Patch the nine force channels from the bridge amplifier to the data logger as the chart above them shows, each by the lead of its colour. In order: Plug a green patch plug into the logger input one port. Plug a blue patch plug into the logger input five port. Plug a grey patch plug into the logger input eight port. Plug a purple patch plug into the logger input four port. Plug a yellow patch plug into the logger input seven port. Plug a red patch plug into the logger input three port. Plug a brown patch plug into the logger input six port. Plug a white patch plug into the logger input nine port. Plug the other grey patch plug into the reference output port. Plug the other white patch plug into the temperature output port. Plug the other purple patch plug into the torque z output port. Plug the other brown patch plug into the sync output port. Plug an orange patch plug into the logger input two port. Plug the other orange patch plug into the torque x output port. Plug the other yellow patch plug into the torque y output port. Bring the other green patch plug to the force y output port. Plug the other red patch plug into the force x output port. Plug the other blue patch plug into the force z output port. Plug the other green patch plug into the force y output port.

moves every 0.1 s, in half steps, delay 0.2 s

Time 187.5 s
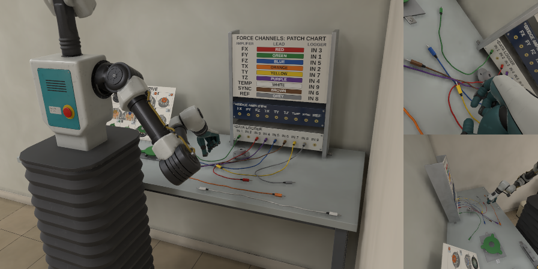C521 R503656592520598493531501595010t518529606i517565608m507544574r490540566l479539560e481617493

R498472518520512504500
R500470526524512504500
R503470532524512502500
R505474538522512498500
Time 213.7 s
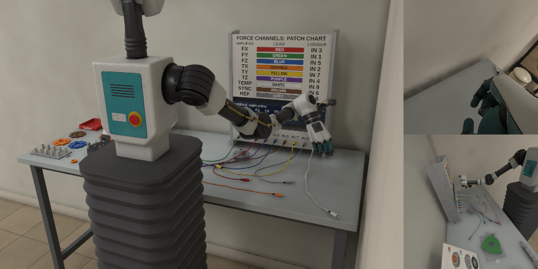C521 R623656583529596504503504400010t517529606i518565608m507543574r490540566l479539560e545613556

R505494443496530504500
R503494447496518502500
R502494458498508500500
R498496476
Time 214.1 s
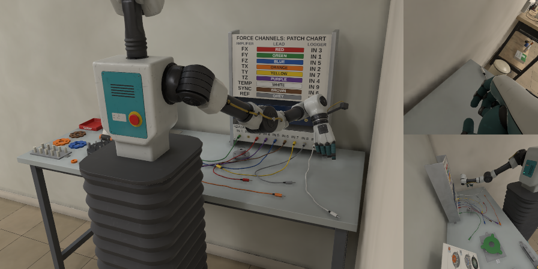C521 R624656573525597495480500402010t517529606i518565608m507543574r490540566l479539560e550607556

hold
hold
hold
hold
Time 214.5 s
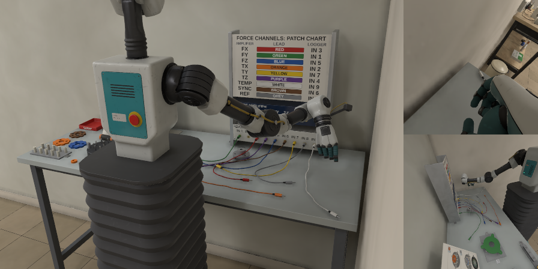C521 R625656569525597494478500402010t517529606i518565608m507543574r490540566l479539560e551609553

hold
R496496500
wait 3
B500501500
B500508500
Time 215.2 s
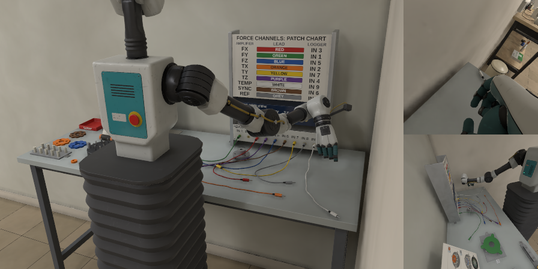C521 R625656569525597494478500402010t517529606i518565608m507543574r490540566l479539560e551609553

B500521500
R492492501500500500500 B500537500
B500549499
B500557499
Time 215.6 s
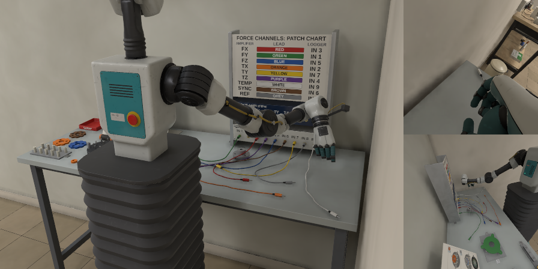C521 R621657571525597494478500402010t517529606i518565608m507543574r490540566l479539560e547609554

R492494497 B500560500
B500557500
B500551500
B500539499
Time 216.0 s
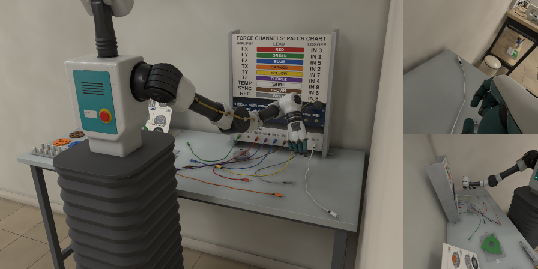C521 R596655582525597494478500402010t517529606i518565608m507543574r490540566l479539560e526610564

B500526500
hold
hold
hold
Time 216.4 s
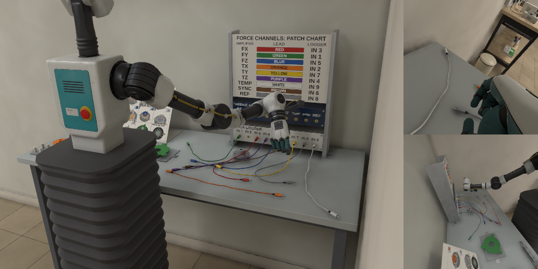C521 R583655587525597494478500402010t517529606i518565608m507543574r490540566l479539560e511609571

hold
hold
hold
R492494501
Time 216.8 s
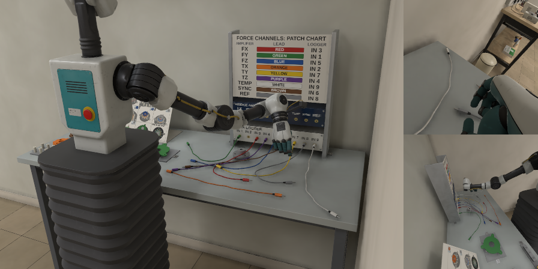C521 R585656586525597494478500402010t517529606i518565608m507543574r490540566l479539560e511609571

hold
hold
hold
hold
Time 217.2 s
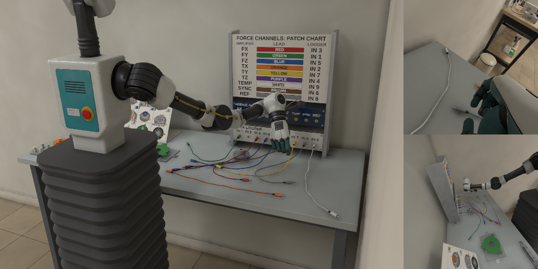C521 R584656587525597494478500402010t517529606i518565608m507543574r490540566l479539560e511609571

R491508489
R486522477
R483540463
R480552456
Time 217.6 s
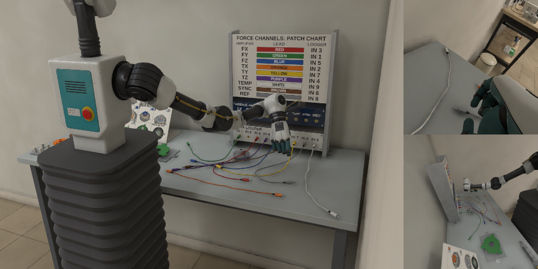C521 R584658585525597494478500402010t517529606i518565608m507543574r490540566l479539560e510612568

R478564454
R480564460
R486556473
R491542485
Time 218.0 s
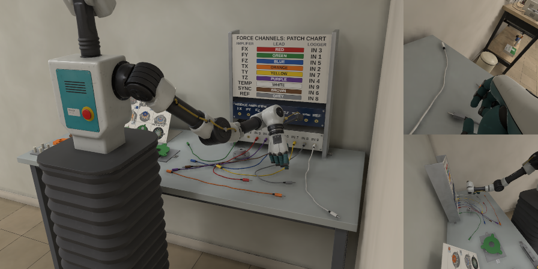C521 R581669578525597494478500402010t517529606i518565608m507543574r490540566l479539560e508618561

R493524495
hold
hold
hold
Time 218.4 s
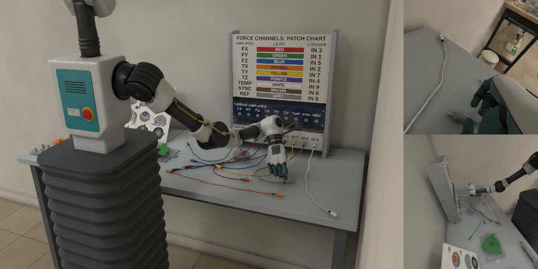C521 R580677575525597494478500402010t517529606i518565608m507543574r490540566l479539560e507621559

R496498496500494498500
R494502497500488498500
R490508497500484500500
R490512497502480500500
R492522497500484500500
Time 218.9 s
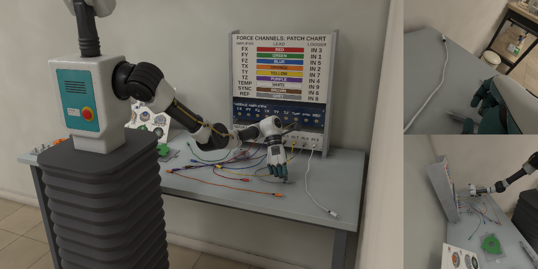C521 R579677575526596495482500402010t517529606i518565608m507543574r490540566l479539560e506623557

R494528497500488500500
R496524500
R498518498
R498508500
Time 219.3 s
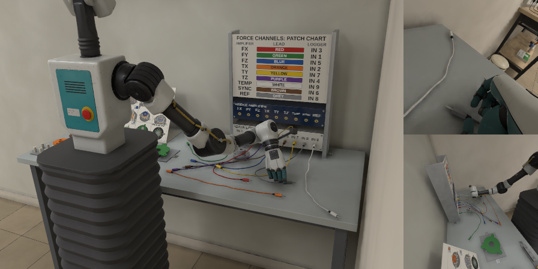C521 R578683575526597498493500400010t517529606i518565608m507543574r490540566l479539560e503626554

hold
hold
hold
Rt500505500i500495500
